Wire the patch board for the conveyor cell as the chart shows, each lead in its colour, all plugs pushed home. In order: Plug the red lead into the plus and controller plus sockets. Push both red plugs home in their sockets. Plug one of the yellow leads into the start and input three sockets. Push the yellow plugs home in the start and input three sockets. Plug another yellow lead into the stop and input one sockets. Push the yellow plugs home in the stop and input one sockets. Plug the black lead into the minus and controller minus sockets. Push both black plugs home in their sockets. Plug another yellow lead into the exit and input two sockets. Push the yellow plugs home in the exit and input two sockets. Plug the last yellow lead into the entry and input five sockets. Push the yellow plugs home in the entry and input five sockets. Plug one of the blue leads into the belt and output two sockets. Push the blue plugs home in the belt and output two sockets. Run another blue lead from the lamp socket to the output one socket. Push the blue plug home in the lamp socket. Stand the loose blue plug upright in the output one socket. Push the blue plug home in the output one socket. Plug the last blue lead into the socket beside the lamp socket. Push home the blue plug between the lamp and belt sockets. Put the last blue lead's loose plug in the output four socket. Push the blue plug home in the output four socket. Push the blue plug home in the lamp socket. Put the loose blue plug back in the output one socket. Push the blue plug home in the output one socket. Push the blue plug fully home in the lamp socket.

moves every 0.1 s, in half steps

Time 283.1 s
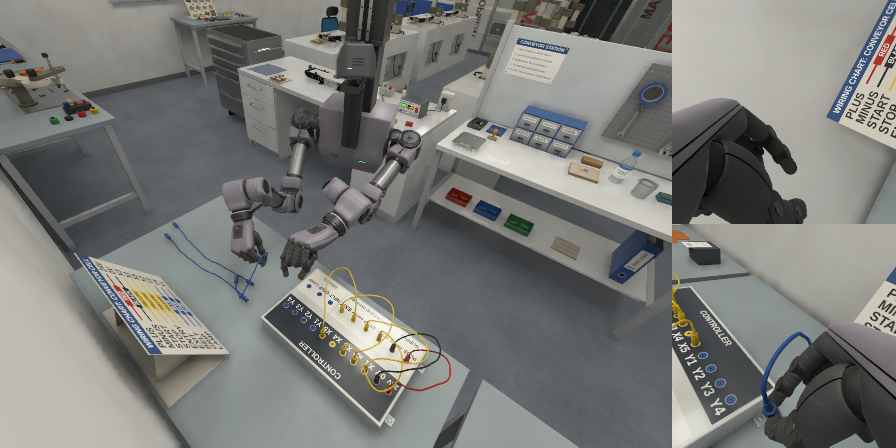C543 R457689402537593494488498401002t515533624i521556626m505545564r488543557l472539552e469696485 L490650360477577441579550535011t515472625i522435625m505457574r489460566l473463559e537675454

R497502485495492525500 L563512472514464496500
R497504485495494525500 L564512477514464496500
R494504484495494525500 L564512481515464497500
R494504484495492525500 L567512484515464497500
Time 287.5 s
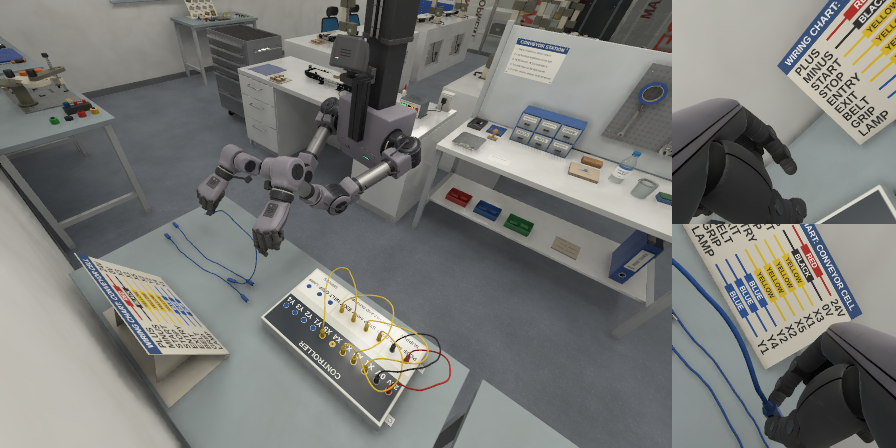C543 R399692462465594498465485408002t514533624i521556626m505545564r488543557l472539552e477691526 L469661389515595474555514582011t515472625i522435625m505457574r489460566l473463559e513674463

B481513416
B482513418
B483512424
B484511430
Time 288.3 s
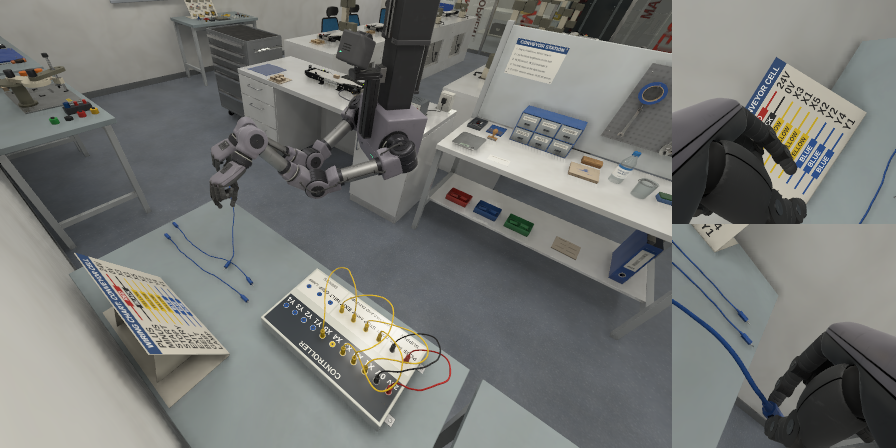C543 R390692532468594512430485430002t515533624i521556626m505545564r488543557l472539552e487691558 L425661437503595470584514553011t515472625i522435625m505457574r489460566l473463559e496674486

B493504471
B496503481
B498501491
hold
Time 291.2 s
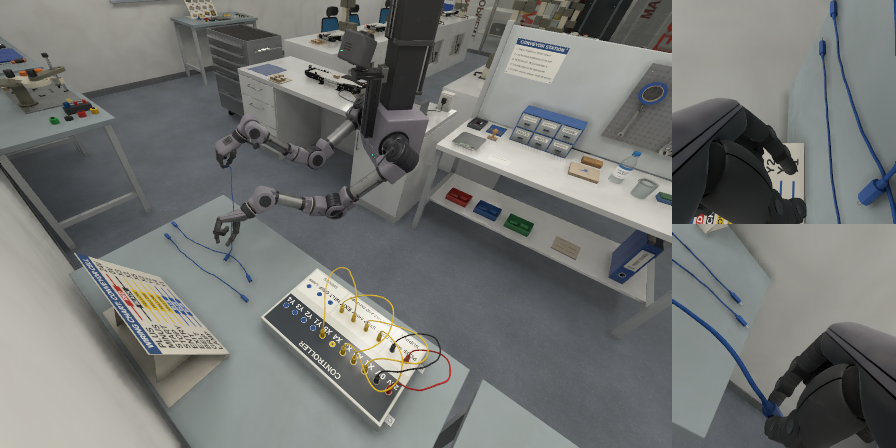C543 R391692540468594514427485433002t515533624i521556626m505545564r488543557l472539552e489691562 L411716442476571434597522489011t515472625i522435625m505457574r489460566l473463559e516709497

L500594500
L500576500
L499552498
L500540500500500500500
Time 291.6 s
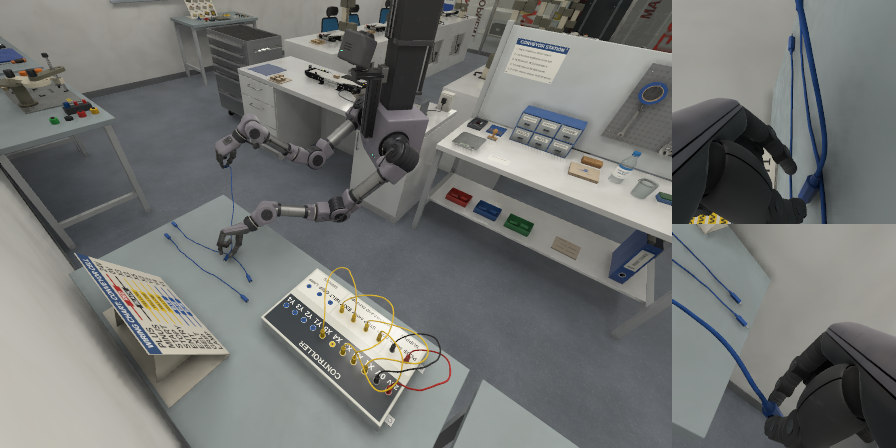C543 R391692540468594514427485433002t515533624i521556626m505545564r488543557l472539552e489691562 L411729442475571434597522488011t515472625i522435625m505457574r489460566l473463559e520713496

L500524500
L500516500
hold
L500506500
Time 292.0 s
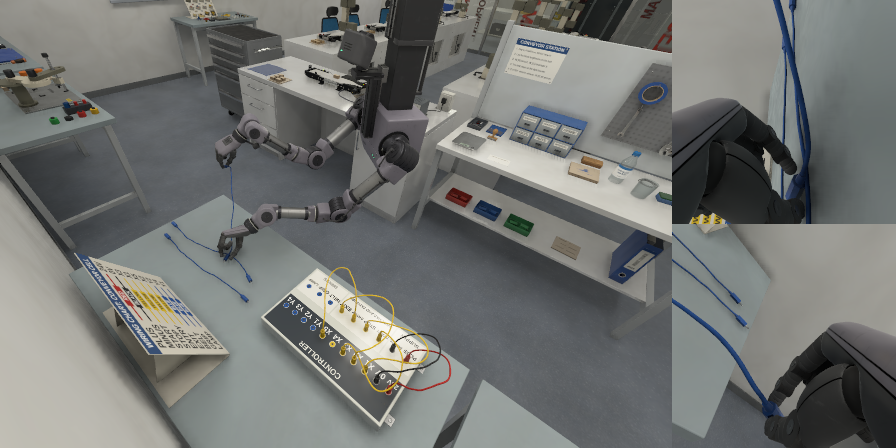C543 R391692540468594514427485433002t515533624i521556626m505545564r488543557l472539552e489691562 L411732442475570433597522487011t513472625i522435625m505457574r489460566l473463559e521714496

Lt502500500
hold
Lt502498500i500501500
Lt502495500i500504500
Li500504500
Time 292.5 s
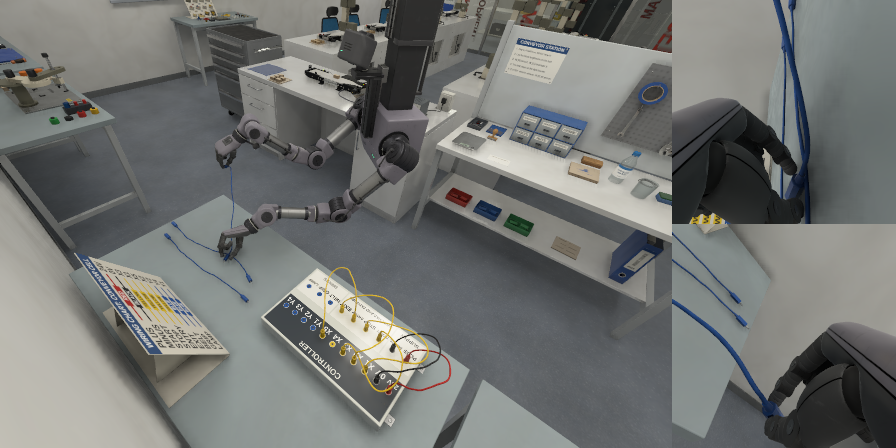C543 R391692540468594514427485433002t515533624i521556626m505545564r488543557l472539552e489691562 L411733442475570433597522487010t513471624i522436625m505457574r489460566l473463559e521714496

Lt502495500i500505500
Lt502495500i500505500
Lt502495500i500505500
Lt502497500
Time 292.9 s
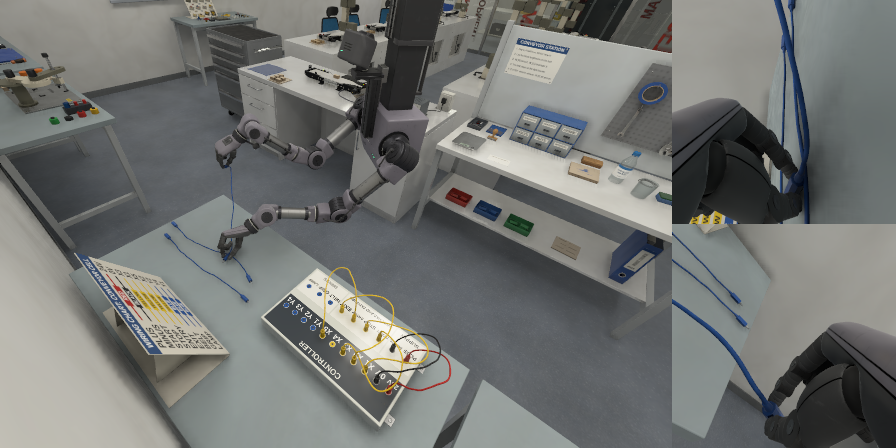C543 R391692540468594514427485433002t515533624i521556626m505545564r488543557l472539552e489691562 L411733442475570433597522487002t513466625i521441626m505457574r489460566l473463559e521714496

Lt502498499i500502499r500500499l500500499
Lm500500499
Lm500500498r500500498l500500498
hold
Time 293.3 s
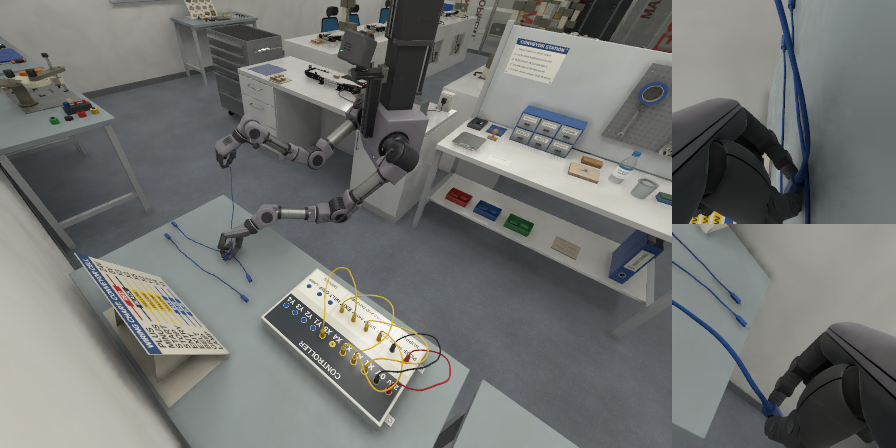C543 R391692540468594514427485433002t515533624i521556626m505545564r488543557l472539552e489691562 L411733442475570433597522487002t513466624i521441626m505457572r489460564l473463558e521714496

hold
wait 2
R498496501499502498500t501510497i499490496 L501492502502500499500t502496499i500504499
R496492501496502498500t502512496i499488495l500501500 L501480502506500498500t502492498i499508497m500500498r500499498l500499499
R493484500491506494500t502513496i499487495m500500499r500500499l500501499 L501464502515498497500t502490497i499509496m500500497r500500497l500500498
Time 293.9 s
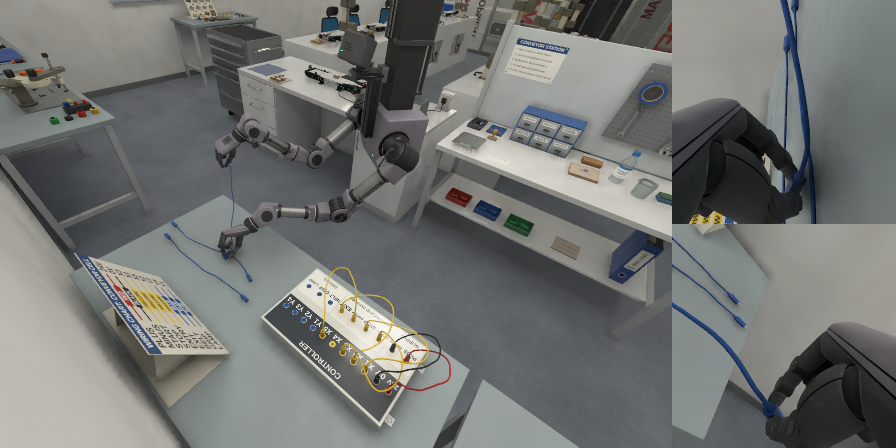C543 R391691540470594513426485434002t514534624i521556626m505545564r488543557l472540552e489690563 L411731443476572435597522488001t514466624i521443625m505457571r489459563l473462557e521713496

R490482499483510489500 L503454501524498496500t501494498i499505498m500500497r500500497l500500498
R486476500478516486500 L502442503532498493500m500500497r500500497l500500498
R484474498474518483500 L501438509537496490500t502494499i500506499m500500497l500499498
R484470498473518482500 L500432514541496489500t502495499i500505499m500499498r500499498
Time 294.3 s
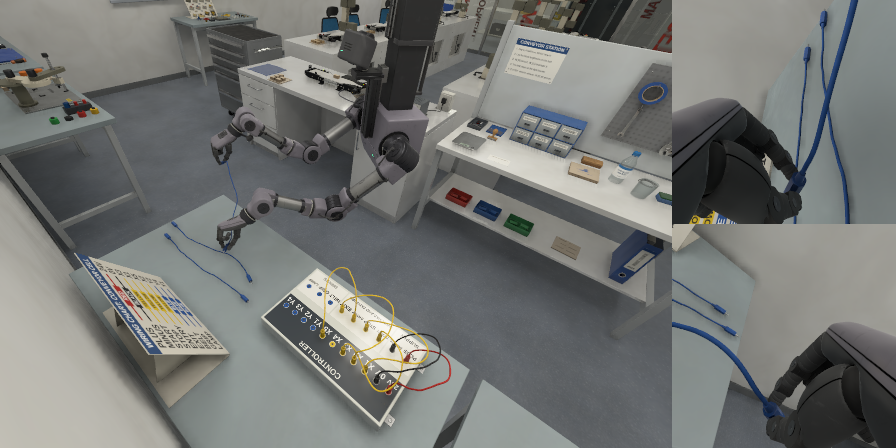C543 R388687539481598500418484446002t513534624i521556626m505545563r488543556l472540551e484686565 L412720445481586453598519495001t514466624i521442625m505457567r489459559l473462554e516709493

R484472498473518482500 L499432520541498489500t502494499i500506498m500499498l500499499
R486472497473518482500 L498432526541498489500t501492498i499507497m500499498r500499499l500499499
R488472496473518485500 L498436530539496490500t501491497i499508497m500499498r500499498l500499498
R488472496473518485500 L496436537539496490500t501490497i499509497m500499498
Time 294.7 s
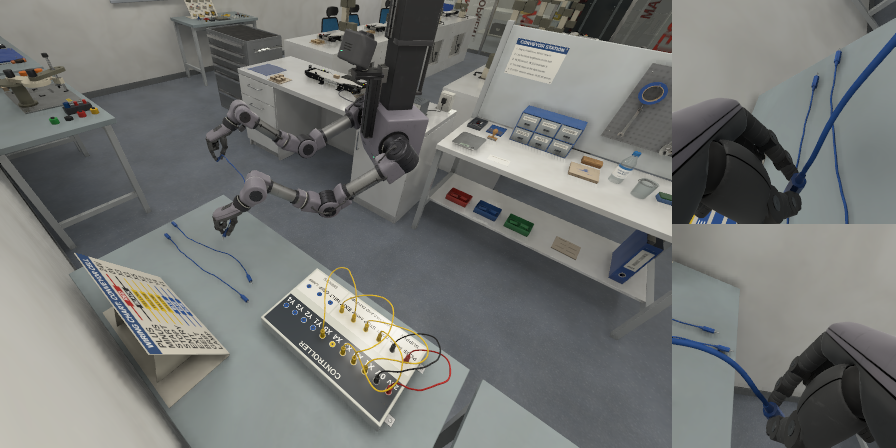C543 R386680538492598483409485460002t513534624i521555626m505545563r488543556l472540551e479680569 L412706451488597479599513502001t513465624i521443625m505455565r488458557l472461552e508700488

R486474497474518483500 L495434542539496490500t502489496i499510496r500499498l500499498
R487474494474516483500 L492436549539498490500t503489497m500500499
R487474494473518482500t505512497 L491436554541498489500m500500499
R488474493473518482500 L489438563541496489500
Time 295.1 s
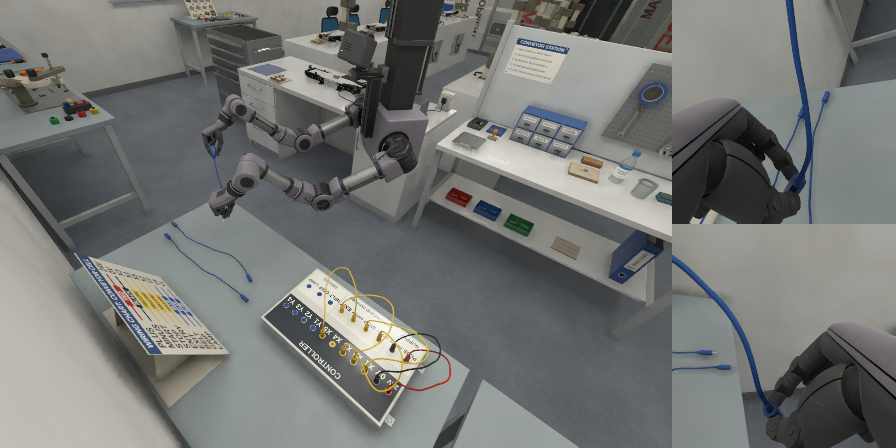C543 R384676536500595468404490472002t513534624i521555626m505545563r488543556l472540551e475675572 L411695461494600504600506505001t513465624i521443625m505455563r488457556l472460551e501689486

R488474493473518482500 L488436568539496490500
R489472491473518485500 L487436578540498492500t503491497i499508497
R489474491473518485500 L484438583540498492500t503490497i499509497
R491476489474518483500 L483442586539496490500i499510496
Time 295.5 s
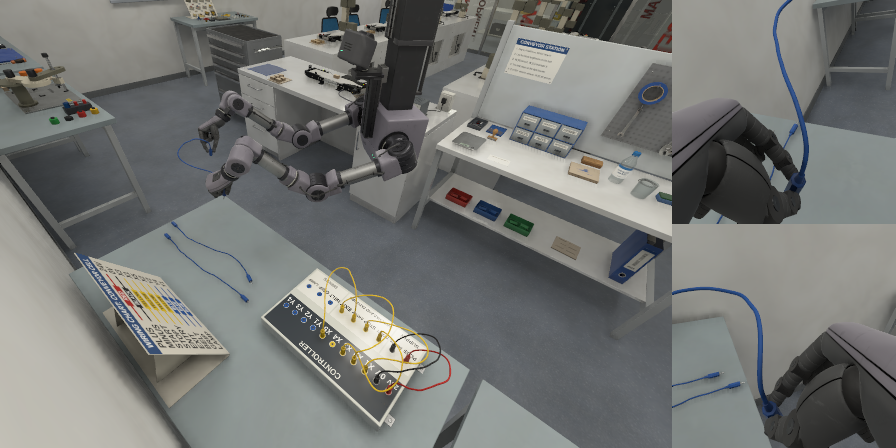C543 R382669533506585448401500487002t515533625i521556626m505545563r488543556l472540551e472670574 L408680480501594535600496508001t513465624i521443625m505455563r488457556l472460551e496679488

R491478489474518483500 L482442592537496490500
R491478489476516485500 L481446594535498491500
R492478488477516484500 L481448597536498493500t503491498i500508497
R492480488478514486500 L481452594534498494500t503490497i499509497
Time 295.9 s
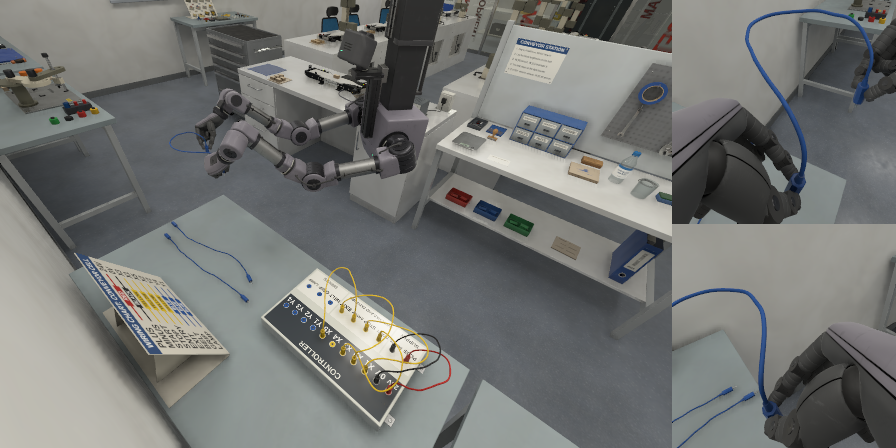C543 R380665531509574433401510498002t515533625i521556626m505545563r488543556l472540551e471667575 L404669500505582557599488508001t513465624i521443625m505455563r488457556l472460551e493670493

R494480487479514487500 L481454594532498493500i499510497
R494484492483512489500 L484462583526498495500
R496488493487508492500 L488472561519498497500t502491497i499509496
L493484533t502495499i499506498
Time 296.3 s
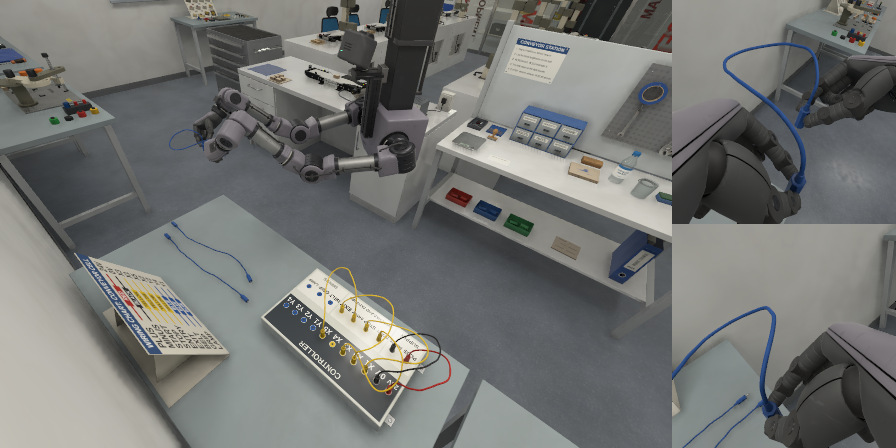C543 R379661528508565425402517504002t515533625i521556626m505545563r488543556l472540551e470665576 L402661516508571570598483507001t513465624i521443625m505455563r488457556l472460551e491665499

Lt502496499i500504498m500501501r500500501l500501501
Lm500501502r500501502l500501502
Lm500501503
Lr500501502
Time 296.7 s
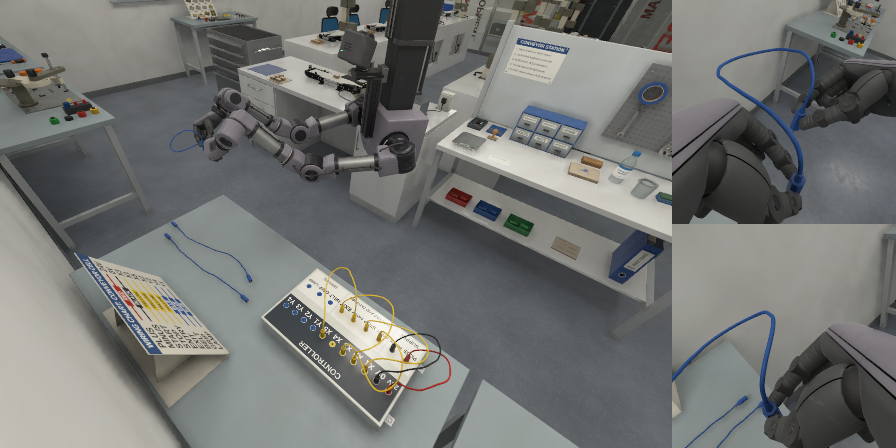C543 R379661528508565425402517504002t515533625i521556626m505545563r488543556l472540551e470665576 L401661517508571570598483507001t514466624i521442625m505456565r488458558l472461553e491664499

hold
hold
L499502498
hold
hold
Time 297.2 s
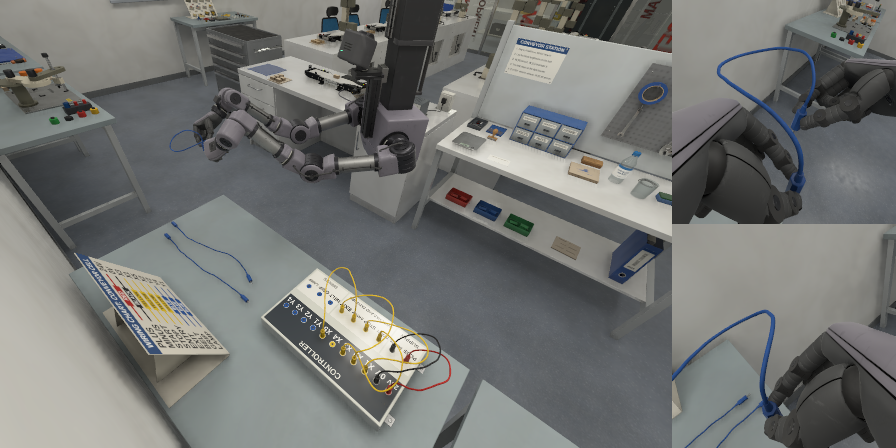C543 R379661528508565425402517504002t515533625i521556626m505545563r488543556l472540551e470665576 L401661517507571570598483507001t514466624i521442625m505456566r488458559l472461553e491665499

hold
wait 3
B500500501
Rt502513496 B501500507
B503501517
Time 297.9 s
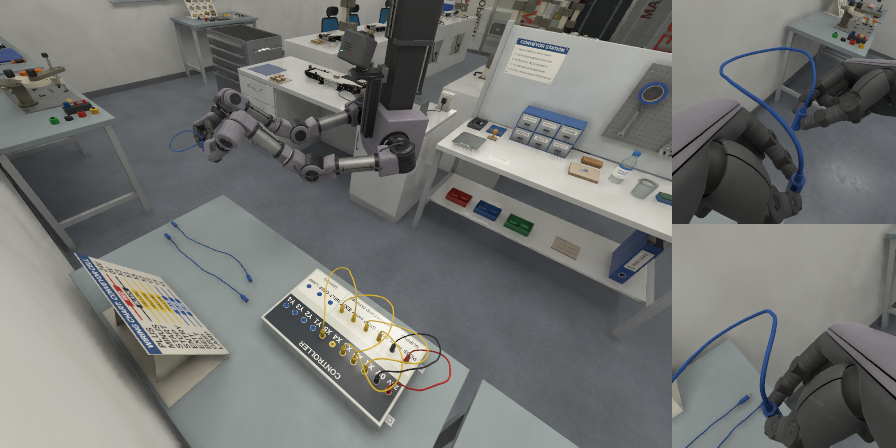C543 R379661526509565425401517503002t514534624i521556626m505545563r488543556l472540551e470665575 L402661515507571570598483508001t514466624i521442625m505456566r488458559l472461553e491664498

B505502528
B506503538
B507503548
B509504557
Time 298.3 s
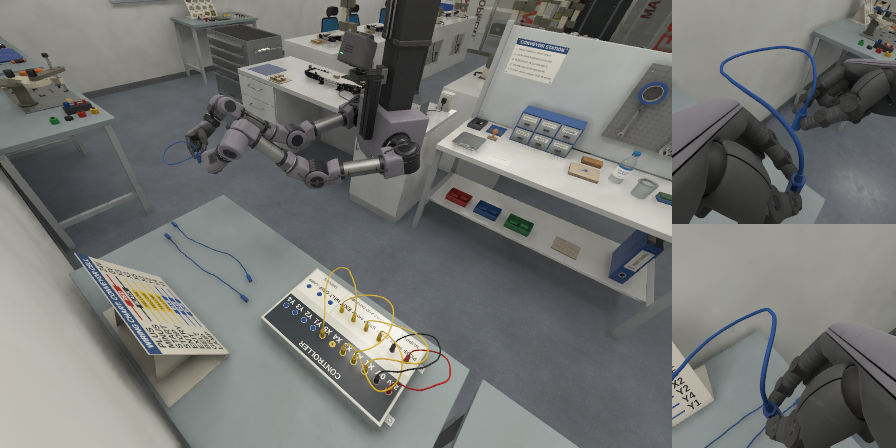C543 R381661502518565427402517491002t514534624i521556626m505545563r488543556l472540551e467665563 L405661493498571571597483520001t514466624i521442625m505456566r488458559l472461553e496665489

B510505564
B512506572
B512506576
R502500499500502500500 B512506580
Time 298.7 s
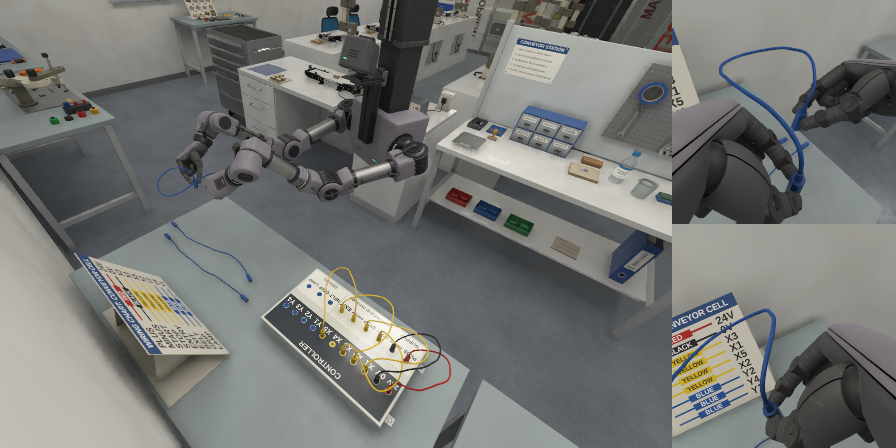C543 R393661460533565432406517471002t514534624i521556626m505545563r488543556l472540551e463665538 L418661456484571569590483539001t514466624i521442625m505456566r488458559l472461553e507665471

L501500502 B512506582
B513506584
Lt500495499i500504499m500500501l500500501 B514506585
B513506582
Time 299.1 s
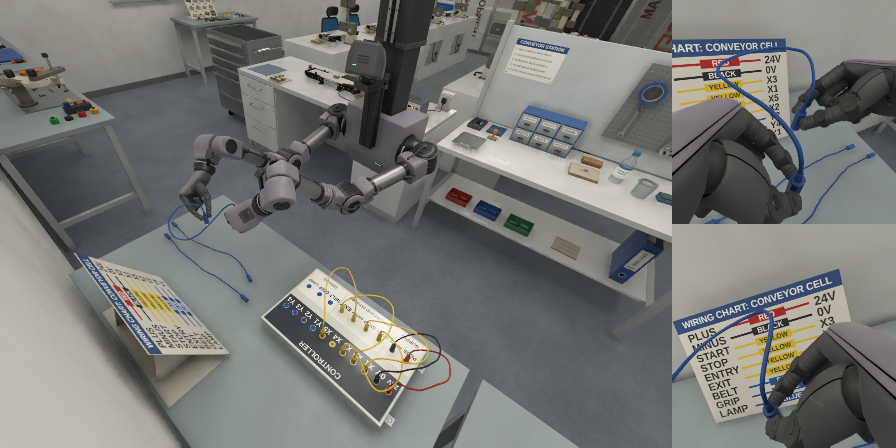C543 R412661421546565440414517453002t514534624i521556626m505545563r488543556l472540551e466665509 L438661423470571564580483557001t514466624i521442625m505456566r488458559l472461553e524665455

B512506580
Rt504513496 B511505572
B510505566
B510504561
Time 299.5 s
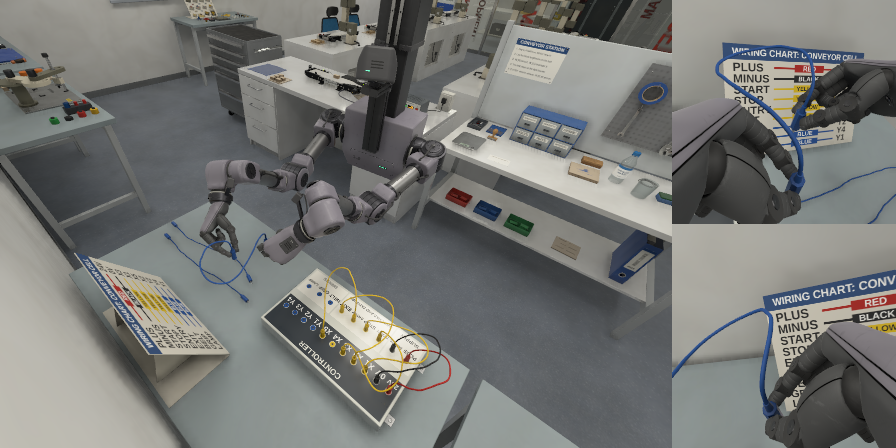C543 R441661386558566451426517435002t514534624i521556626m505545563r488543556l472540551e475665484 L465661394457571556566483573001t513465624i521442625m505456567r488458559l472461554e542665443

B508504552
B507503544
B505502532
B504501522
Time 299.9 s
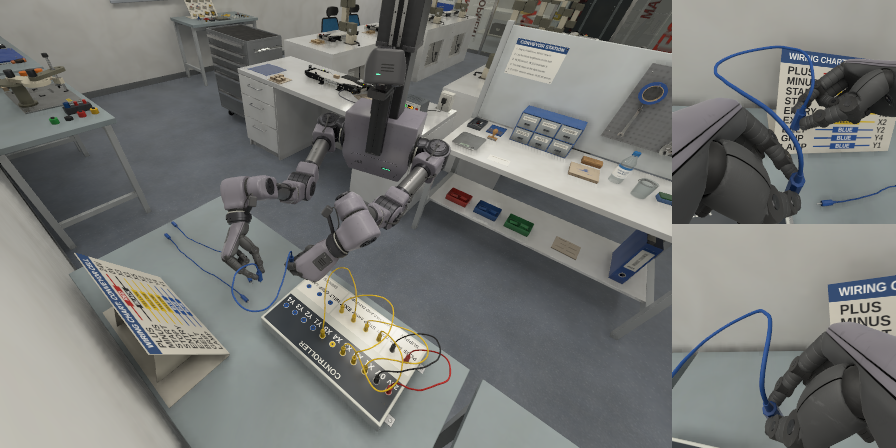C543 R463661368564566460436517426002t514534624i521556626m505545563r488543556l472540551e482665470 L486661378450571549555483581001t513465624i521442625m505456567r488458559l472461554e555665438

B502500511
hold
hold
hold
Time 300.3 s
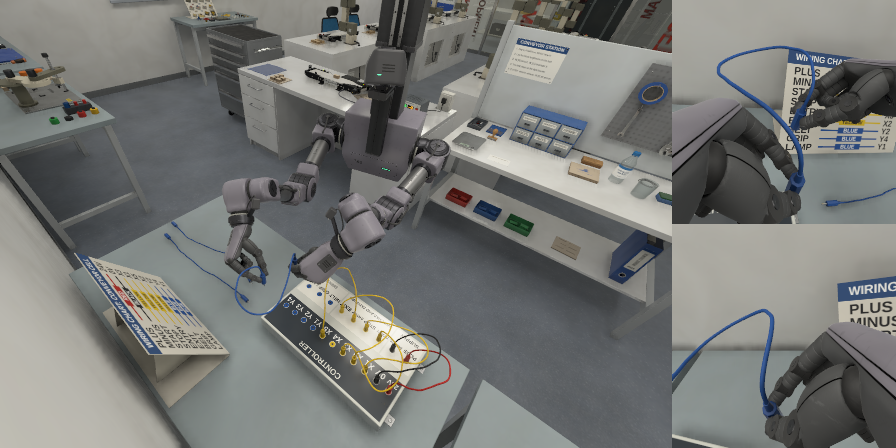C543 R464661367564566460436517425002t514534624i521556626m505545563r488543556l472540551e483666468 L487661377449571549555483582001t513465624i521442625m505456567r488458559l472461554e556665438

hold
hold
hold
hold
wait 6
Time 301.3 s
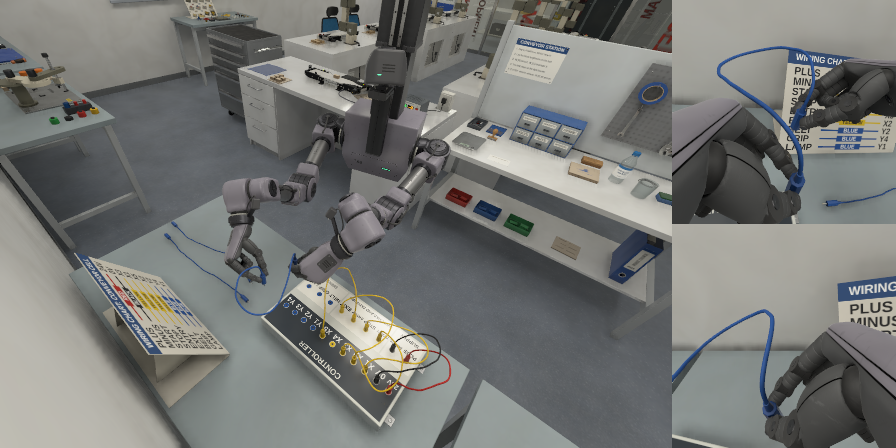C543 R464661367564565460436517425002t514534624i521556626m505545563r488543556l472540551e483666468 L487661377449571549555483582001t513465624i521442625m505456567r488458559l472461554e556665438

R510520501500496500500t505515496i499485494 L511522502500504500500t502495498i500506498
R523544502501490502500t505516495i499483493 L524546503499510498500t502494498m500500499
R544570504501482502500t504517494 L543570510498518497500t502493498i499508498r500500499l500500499
R557580505501474502500i499482492 L557582517498526497500t502494499i500507498m500500498
